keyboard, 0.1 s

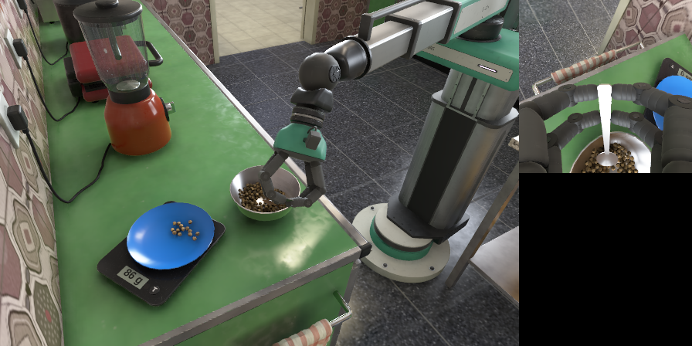R 46 464 455, -25 77 -59, -96 -29 3, 9, tips 18 -13 129, 18 12 129, -18 12 136, -18 -12 136. Camera 598, 0 65 76, 100 0 0

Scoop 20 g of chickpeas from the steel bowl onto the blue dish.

> r1 w1 k1 q3 l3 x9
